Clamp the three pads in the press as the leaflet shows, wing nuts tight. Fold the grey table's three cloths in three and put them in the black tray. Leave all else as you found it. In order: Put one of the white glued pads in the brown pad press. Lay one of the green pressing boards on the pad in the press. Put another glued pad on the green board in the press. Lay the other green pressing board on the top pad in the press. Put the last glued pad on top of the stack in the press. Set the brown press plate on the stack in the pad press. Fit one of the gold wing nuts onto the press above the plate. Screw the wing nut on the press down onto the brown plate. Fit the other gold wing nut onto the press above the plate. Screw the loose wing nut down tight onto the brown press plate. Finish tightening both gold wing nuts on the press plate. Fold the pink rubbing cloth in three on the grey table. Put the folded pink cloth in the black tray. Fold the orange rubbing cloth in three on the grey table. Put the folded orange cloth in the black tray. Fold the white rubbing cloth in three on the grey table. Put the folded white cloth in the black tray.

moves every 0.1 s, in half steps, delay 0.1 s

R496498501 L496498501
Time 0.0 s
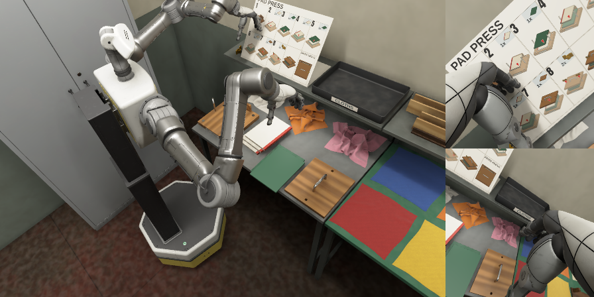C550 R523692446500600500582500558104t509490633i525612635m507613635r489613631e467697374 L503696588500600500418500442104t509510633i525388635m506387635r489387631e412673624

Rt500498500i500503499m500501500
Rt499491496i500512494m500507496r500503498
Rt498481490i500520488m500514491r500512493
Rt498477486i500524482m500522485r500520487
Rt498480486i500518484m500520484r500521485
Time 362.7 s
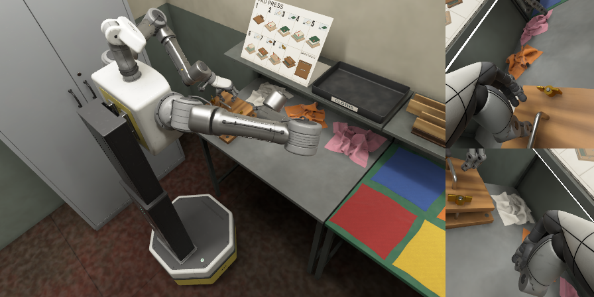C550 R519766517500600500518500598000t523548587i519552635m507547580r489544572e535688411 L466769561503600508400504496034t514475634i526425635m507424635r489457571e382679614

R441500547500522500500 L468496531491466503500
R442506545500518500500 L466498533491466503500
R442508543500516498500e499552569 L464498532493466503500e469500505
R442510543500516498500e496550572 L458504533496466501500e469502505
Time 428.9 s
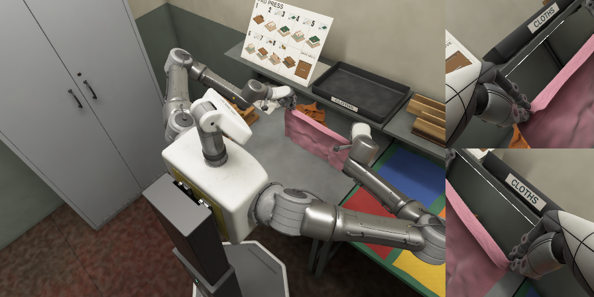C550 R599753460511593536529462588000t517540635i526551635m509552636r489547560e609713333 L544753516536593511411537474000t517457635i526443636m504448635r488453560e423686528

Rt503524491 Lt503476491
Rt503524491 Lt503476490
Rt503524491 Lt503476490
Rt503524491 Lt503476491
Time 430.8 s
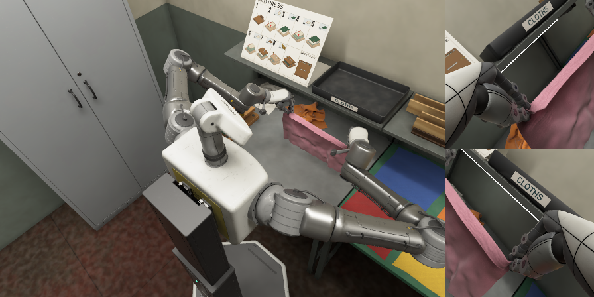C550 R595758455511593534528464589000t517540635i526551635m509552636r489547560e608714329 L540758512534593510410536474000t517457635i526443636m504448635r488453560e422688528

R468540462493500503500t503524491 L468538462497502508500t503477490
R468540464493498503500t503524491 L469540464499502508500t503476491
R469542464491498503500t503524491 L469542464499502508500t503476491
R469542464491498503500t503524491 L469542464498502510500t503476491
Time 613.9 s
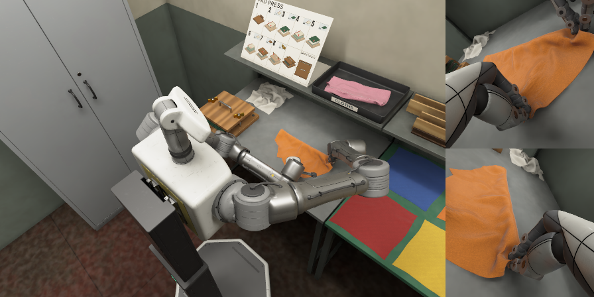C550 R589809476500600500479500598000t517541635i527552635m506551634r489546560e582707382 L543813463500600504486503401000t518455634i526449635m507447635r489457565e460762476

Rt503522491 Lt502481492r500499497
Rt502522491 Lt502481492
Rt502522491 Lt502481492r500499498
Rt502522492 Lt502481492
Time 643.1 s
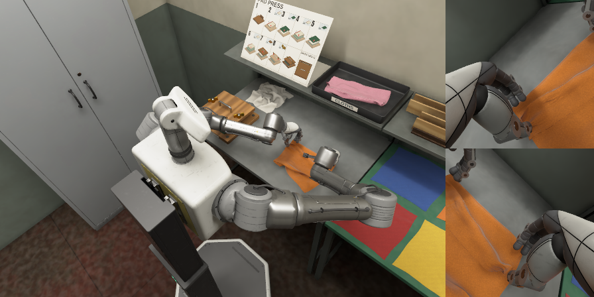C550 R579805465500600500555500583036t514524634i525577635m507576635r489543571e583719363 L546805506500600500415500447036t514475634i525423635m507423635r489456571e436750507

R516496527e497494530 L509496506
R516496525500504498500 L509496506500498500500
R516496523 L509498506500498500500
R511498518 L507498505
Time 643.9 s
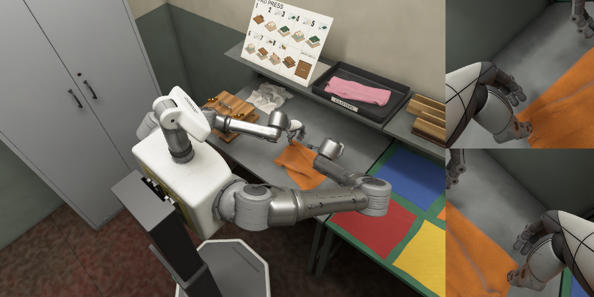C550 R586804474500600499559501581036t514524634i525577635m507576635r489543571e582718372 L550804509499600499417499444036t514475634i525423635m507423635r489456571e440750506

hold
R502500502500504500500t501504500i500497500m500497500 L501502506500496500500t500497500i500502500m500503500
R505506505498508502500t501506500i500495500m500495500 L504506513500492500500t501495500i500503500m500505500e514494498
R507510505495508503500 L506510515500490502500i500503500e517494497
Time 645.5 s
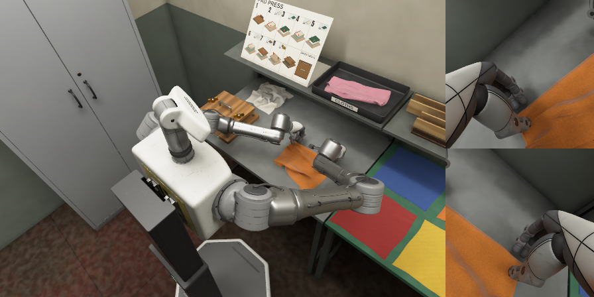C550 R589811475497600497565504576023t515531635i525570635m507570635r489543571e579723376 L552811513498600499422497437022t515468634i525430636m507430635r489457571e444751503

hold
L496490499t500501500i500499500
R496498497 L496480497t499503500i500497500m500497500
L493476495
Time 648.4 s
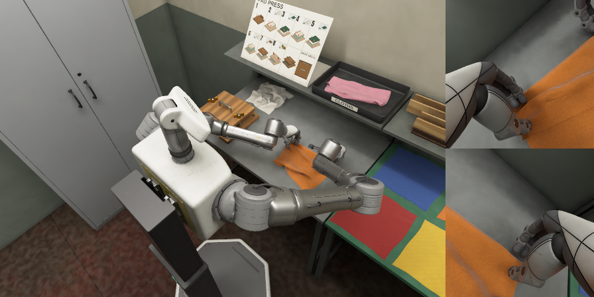C550 R588811475497600497566504575023t515531634i525571635m507570635r489543571e579723376 L545811507501600501422502437028t515471635i525427636m507427635r490456571e436755503

L498506500
hold
hold
hold
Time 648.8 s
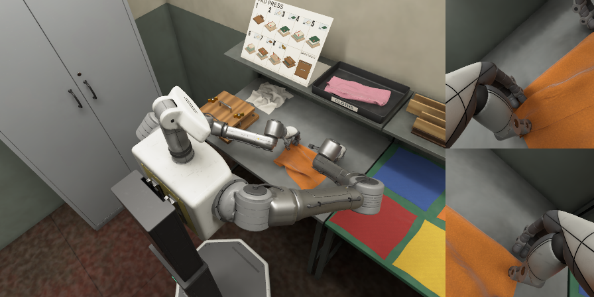C550 R588811475497600497566504575023t515531634i525571635m507570635r489543571e579723376 L545813507501600501422501437028t515471635i525427636m507427635r490456571e436755503

L496502497t500503499i500498499m500498500
L495502495t499507499i500494499m500494500
L493500495t498512499i500491500m500491500
L493500495t497516499i500489500m500487500
L493500495t497518499i500490500m500485500
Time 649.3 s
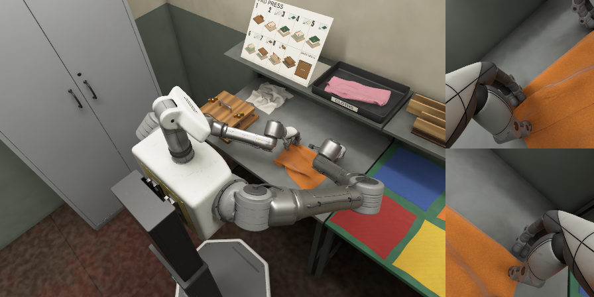C550 R588811475497600497566504575023t515531634i525571635m507570635r489543571e579723376 L545813506501600501422501437042t514479633i525420635m507420635r490456571e436756503

L493500495t498514499i500493500m500487500
L493498495t498510500i500495500m500490500
L493498495t499503501i500501500m500497500
L495498495t501488501i500506500m500506500r500500498
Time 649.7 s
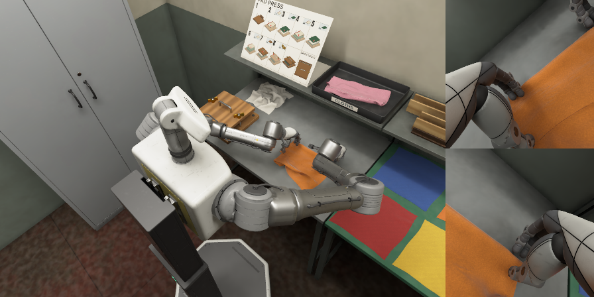C550 R588811475497600497566504575023t515531634i525571635m507570635r489543571e579723376 L544813505501600501422502437071t511495633i525411635m507406635r490456571e435756503

L495500495t501478499i500510499m500512499r500500497
L493500493t502476498i500510499m500513499r500500497
Lt501484498i500508499m500510499r500500497
L495498495t500494500i500506500m500507500r500500497
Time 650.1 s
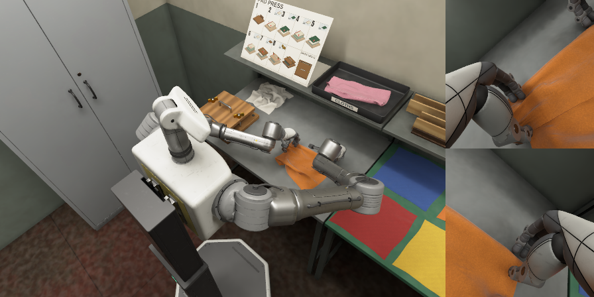C550 R588811475497600497566504575023t515531634i525571635m507570635r489543571e579723376 L543813504501600501422502437038t515474632i525422634m507418634r490456568e434757502

L496498497t499500501r500500497
Lt499503501i500503501r500500497
Lm500502501r500499497
Lt499502501
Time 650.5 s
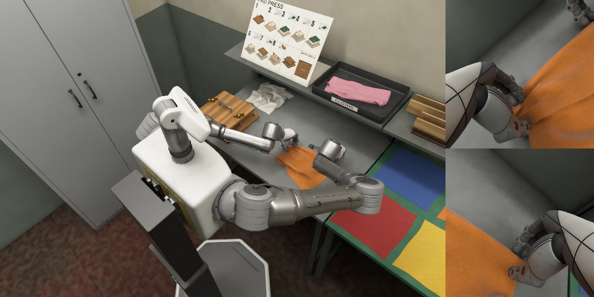C550 R588811475497600497566504575023t515531634i525571635m507570635r489543571e579723376 L542813504501600501422502437031t515472633i525426635m507423634r490456565e434757502

Lt499502501r500499501
Li500501500r500500503
L500498502i500502500m500501500r500501504
L503498505
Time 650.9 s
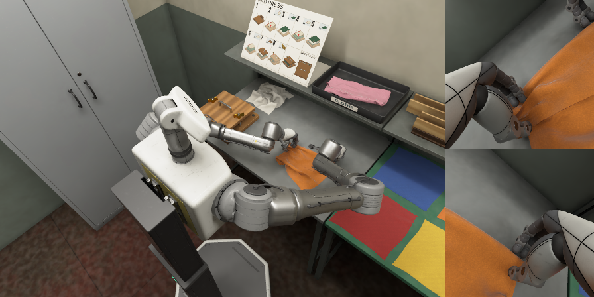C550 R588811475497600497566504575023t515531634i525571635m507570635r489543571e579723376 L542813504501600501422502437032t514475634i525428635m507425635r490455565e434757502

L505498505r500501502
L505498505m500501500r500500502
L505498505
L505498507
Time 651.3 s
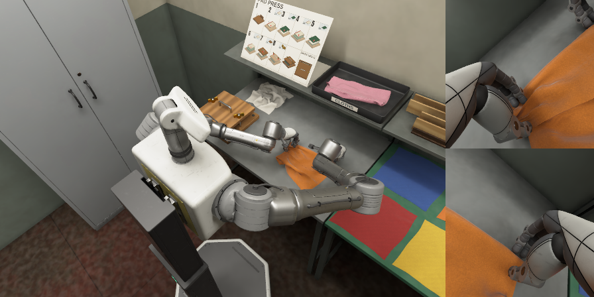C550 R588811475497600497566504575023t515531634i525571635m507570635r489543571e579723376 L544813506501600501422501437031t514475634i525429635m507426635r490456568e435756502

L505500507r500500501
L505500507
L505498505
L505498505
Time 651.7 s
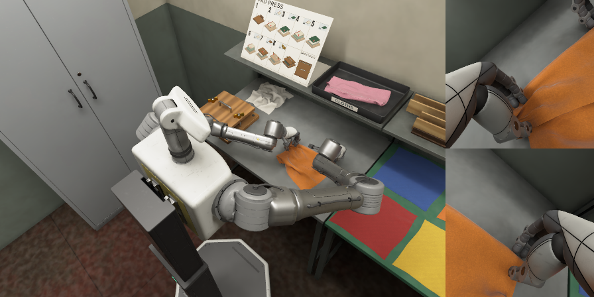C550 R588811475497600497566504575023t515531634i525571635m507570635r489543571e579723376 L545813507501600501422501437031t514475634i525430635m507426635r490456570e436756502

hold
L500498502
Lr500500501
hold
hold
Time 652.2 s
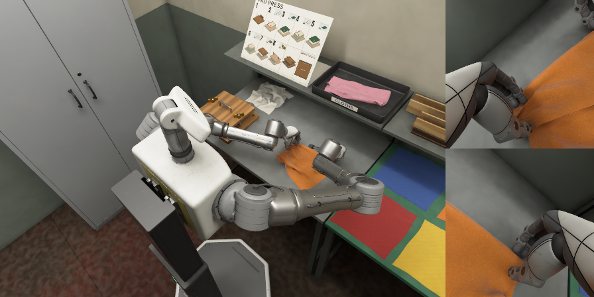C550 R588811475497600497566504575023t515531634i525571635m507570635r489543571e579723376 L546813508501600501422501437031t514475634i525430635m507426635r490456570e437755502

L498496500t500499500
L498492500i500498500
L498486500t500498500i500496500m500499500r500500501
L498480500
L500476500
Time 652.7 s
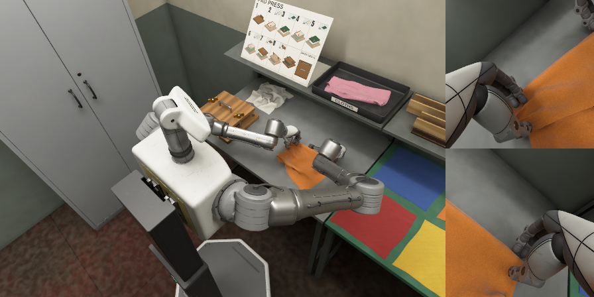C550 R588811475497600497566504575023t515531634i525571635m507570635r489543571e579723376 L546811508501600501422502437032t515474634i525427635m507426635r490456571e437755503

L502472500500500502500e511484510
L504474503e514482511
L505478507498500502500e515484509
R498498500 L511484510e517486505
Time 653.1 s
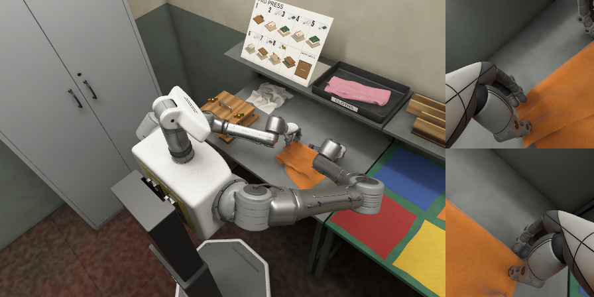C550 R588811475497600497566504575023t515531634i525571635m507570635r489543571e579723376 L546807508500600501422501437032t515473634i525426635m507425635r490456571e438752505

L516490513498500502500
L516496513
L514500513
L507500509
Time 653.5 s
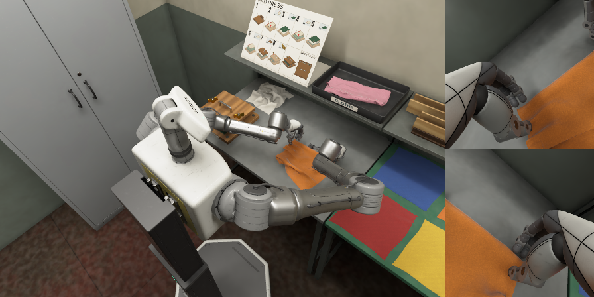C550 R589811475497600497566504575023t515531634i525571635m507570635r489543571e579723376 L550805511499600499422499437032t515473634i525426635m507425635r490456571e442750505

L502498502500500500500
L498498500
hold
hold
hold
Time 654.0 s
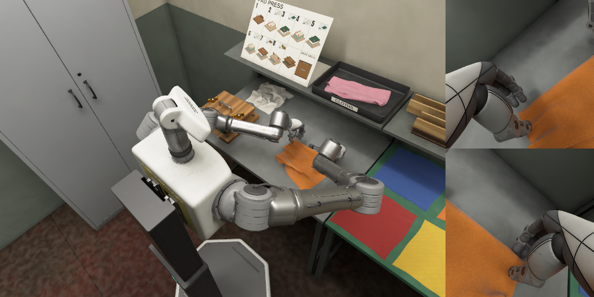C550 R588811475497600497566504575023t515531634i525571635m507570635r489543571e579723376 L551806512499600499422499437032t515473634i525426635m507425635r490456571e442750505

R500498500 L505502505t501497500i500503500m500502500
R502498502 L512506510t500498500i500501500m500500501
R503498505 L515508509498500502500t501491498i500503499m500503499r500500498
L513512508t500498500i500501500m500502500r500501500
R500498502 L509514506t500498500m500501500
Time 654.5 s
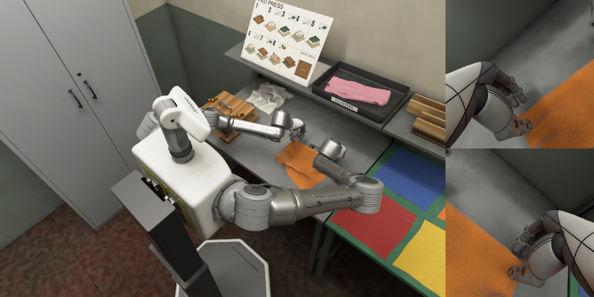C550 R589811476497600497566504575023t515531634i525571635m507570635r489543571e579723377 L553807514498600498422497437024t516468633i525428635m507427635r490456570e445749504

R500500500 L504514503t500494498i500504499m500503499r500500499
R500502500 L500514500t500501500i500501500m500501500r500499500
R500504500 L500514498t500497500i500501500m500502500
R498504500 L500514498t499505502i500498501m500499501r500500501
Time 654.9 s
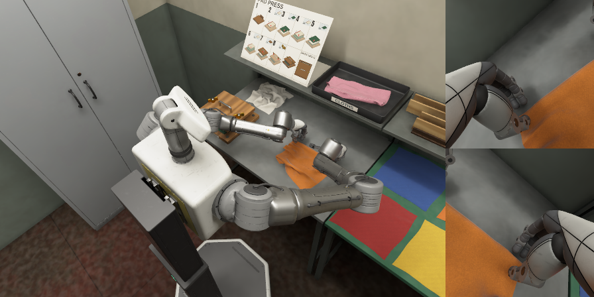C550 R590812477497600497565504575023t515531634i525571635m507570635r489543571e579723377 L554811514498600498422497437020t516466633i525430635m507429634r490456570e446750503

R498504498 L498510500t500499500i500501500m500501500
R498506498e497502508 L496508499t499503501i500500501m500500501
R498506500e496500510 L498506500
hold
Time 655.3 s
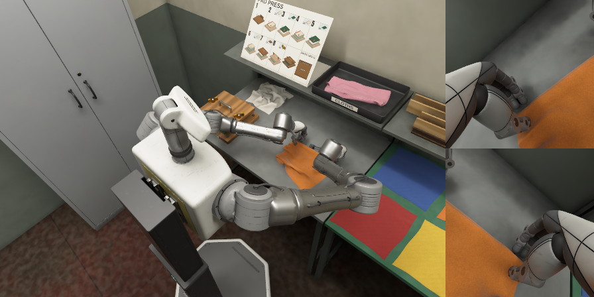C550 R590813476497600497566504575023t515531634i525571635m507570635r489543571e578724377 L555813514498600498422497437021t516467634i525430635m507430635r490456571e447751502

L498502500t500501500
Lt500501500i501498500
Lm500499500
Rt500502500i500498500m500498500 Lt500498500i501502500m500502500
Rt501505500i500495500m500495500 Lt501495500i500505500m500505500
hold
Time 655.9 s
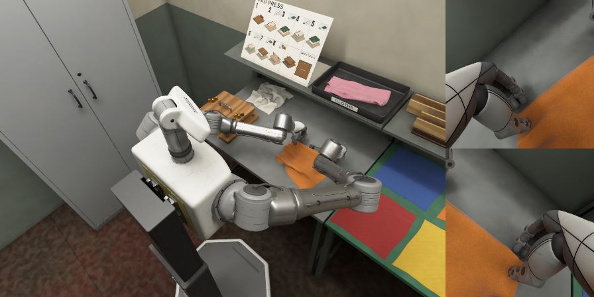C550 R590813477497600497565504575022t515531634i525570635m507569635r489543571e578723378 L555813514498600498422498437021t515468634i526431636m507431636r490456571e447751502

Rt501505500i500495500m500495500 Lt501495500i500506500m500506500
Rt501505500i500495500m500495500 Lt501495500i500506500m500505500
Rt501505500i500495500m500495500 Li500506500m500506500
Rt501505500i500494500m500495500 Lt501495500i500506500m500506500
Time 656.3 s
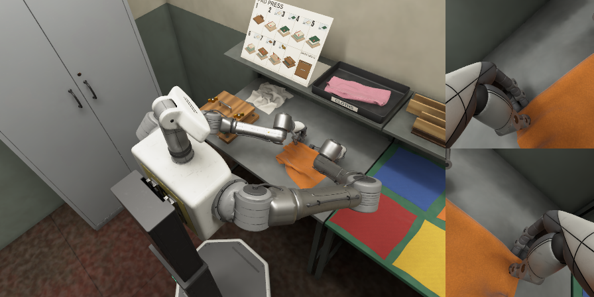C550 R590813477497600497566504575010t516537635i526563636m507562635r489543571e578723378 L555813514498600498422498437009t516463635i526438636m507437636r490456571e447751502

Rt501506500i500494500m500495500 Lt501495500i500507500m500506500
Rt501506500i500494500m500495500 Lt501494499i500507499m500507499
Rt501507499i500493499m500494499 Lt501494500i499507498m500507499
Rt501505499i500493498m500494499 Lt501494500m500507499
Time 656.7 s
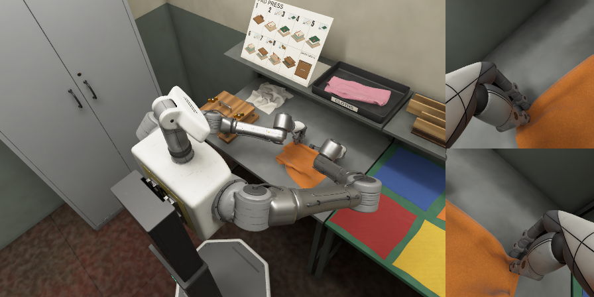C550 R590813477497600497565504575002t517540636i526558636m507557636r489543571e578723378 L555813514498600498422498437000t517459635i526445636m507443636r490456571e447751502

R498504498i499496499m500498499 Lt501495498m499504498
Rt502513496i498494498m499495497r500501499 Lt502486495i498507498m499509496r500500498
Rt503521492i496490496m499492495r500500497 Lt503478492i497511496m498512494r500500497
Rt503525490i496488495m499489494r500500497 Lt503476491i496511496m498513494r500500497
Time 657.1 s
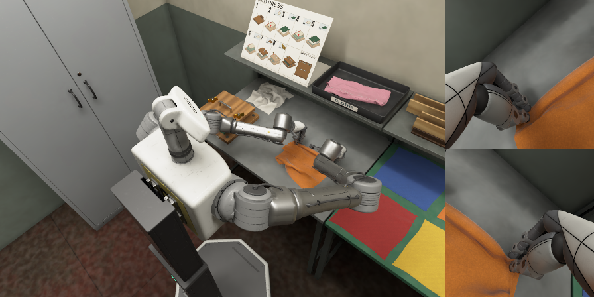C550 R590813477497600497565504575000t517540635i526556636m507556636r489543570e578723378 L555813514498600498422498437000t517458635i526448635m507445636r490456570e447751502

Rt503524491m499490495r500500497 Lt503477491r500500497
Rt503524491r500500497 Lt502479492r500500497
Rt503524491r500500497 Lt502479491m503508495r500500497
Rt503523491r500500497 Lt502479491r500500497
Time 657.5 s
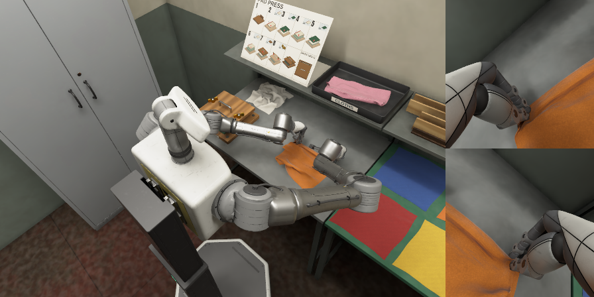C550 R589813477497600497565504575000t517542635i526556636m507555635r489543566e578723378 L555813514498600498422497437000t517456635i525449635m503450635r490456566e447751502

Rt503523491r500501497 Lt502479491r500499497
Rt503523491r500501497 Lt502479492i497510496r500499497
Rt503523491 Lt502479492
Rt503523491r500501498 Lt502479492r500499498
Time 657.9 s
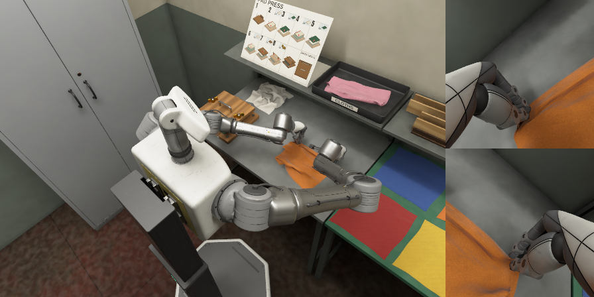C550 R589813477497600497565504575000t517542635i526556636m507555635r489544562e578723378 L555813514498600498422497437000t518455634i525448635m508448635r490455562e447751502

Rt503523491 Lt502479492
Rt503523491r500501499 Lt502479492r499499499
Rt503523491r500502499 Lt502479492r499499499
Rt503523491 Lt502480492
Rt503523491 Lt502480492
Rt503523491 Lt502479492
Rt503523491 Lt502479492
Rt503523491 Lt502479492
Rt503523491 Lt502480492
Rt503523491 L498498500t501489495i499503499m499502497r500501502
Rt503523491 L498494500t499505499i502490501m500488500r501501506
Rt503523491 L498486500t497517500i502482500m499481500r501502510
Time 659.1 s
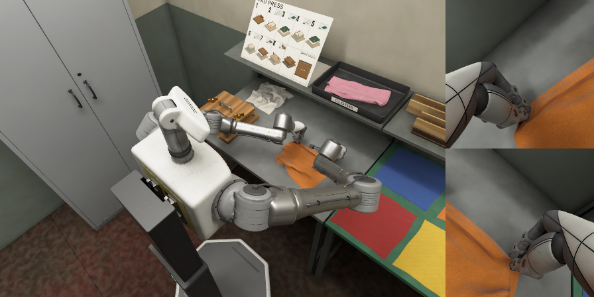C550 R589813477497600497565504575000t517542635i526556636m507555635r489547560e578723378 L555813514498600498422497437000t518455634i525447635m507447635r489454561e447751502

Rt503523491 L500480498500502500500t497519501i500481500m499480501r500502509
Rt503523491 L503478494500506502500i499486499m499487500r500501505
Rt503523491 L506480491497506504500t499505500i499494500m500495500
Rt503523491 L506484489497506504500
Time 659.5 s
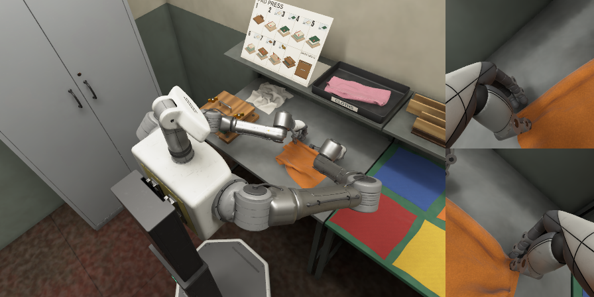C550 R590813477497600497565504575000t517542635i526556636m507555635r489547560e578723378 L555809514497600498421497439030t515473635i526427635m507426635r489456571e447749503

Rt503523491 L506488487497508504500m500501500
Rt503523491 L506492489500508502500t500499500
Rt503523491 L506494491500506500500
Rt503523491
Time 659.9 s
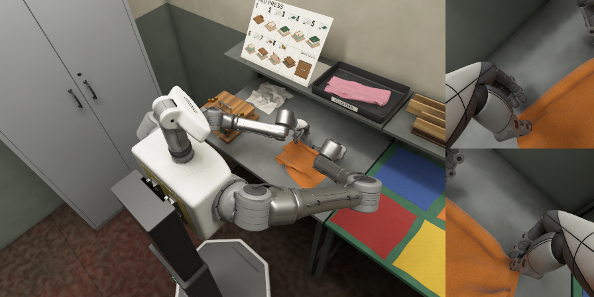C550 R590813477497600497565504575000t517542635i526556636m507555635r489547560e578723378 L557808511495600497418494443030t515473634i526426635m507426635r489456571e449747503

Rt503523491
Rt503523491
Rt503523491
Rt503523491
Rt503523491
Rt503523491 L500504500t500498500e508494501
Rt503523491 L504510499500498500500t501493498i500503499m500502499r500500499
Rt503523491 L506516499t500499500i500501500m500501500r500500501
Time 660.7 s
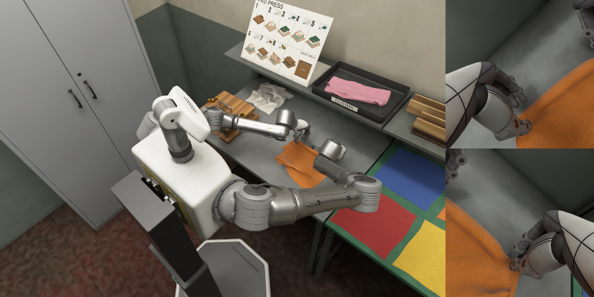C550 R590813477497600497565504575000t517542635i526556636m507555635r489547560e578723378 L557808511495600497418495444028t515471634i526426635m507426635r489456571e450747503

Rt503523491 L507518497500498500500t500497499i500501500m500501500r500501500
Rt503523491 L504518499t500493498i499503499m500503499r500500498
Rt503523491 L502514498t501486496i499507498m500506498r500500497
Rt503523491 L498512500t499502500i500499500m500499500r500500501
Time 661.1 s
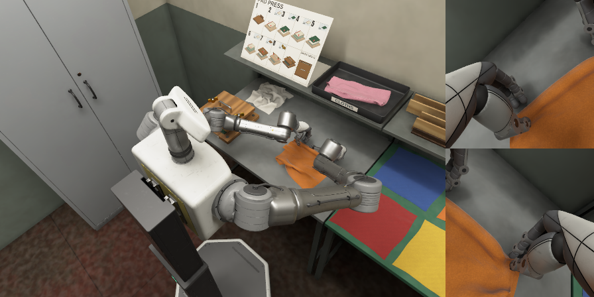C550 R590813477497600497565504575000t517542635i526556636m507555635r489547560e578723378 L559812511495600497418494443019t516464633i525430634m507429634r489457570e452748501

Rt503523491 L498508500t498509502i501497501m500498501
Rt503523491 L498504500m500497502
Rt503523491 L498502500
Rt503523491 Lt500501501
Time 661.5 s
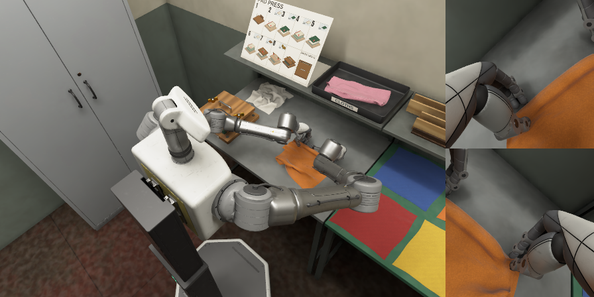C550 R590813477497600497565504575000t517542635i526556636m507555635r489547560e578723378 L559813511495600497418495443024t515470634i526430634m507429635r489457571e452749501

Rt503523491 Li500497501
Rt503523491
Rt503523491 Li500497502m500499501
Rt503523491 Lt500497500i500499501m500501500
Rt503523491 L496504499500500498500t501494500i500503501m500505500
Rt503523491 L496504499503500496500i500505500
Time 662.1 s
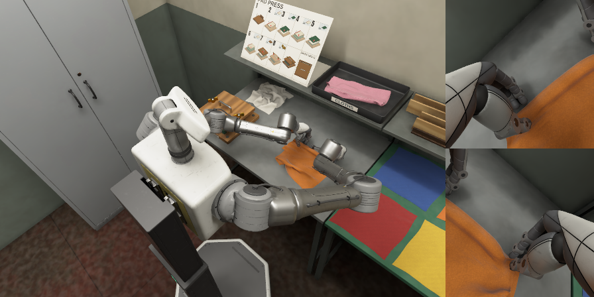C550 R590813477497600497565504575000t517542635i526556636m507555635r489547560e578723378 L559813511496600497418496443021t516468635i525431635m507430635r489457571e451749501

Rt503523491 L496504499503500496500t501495500i500505500m500505500
Rt503523491 Lt501495500i500507499m500505500
Rt503523491 Lt501495500i500506500m500505500
Rt503523491 Lt501495500i500506500m500505500
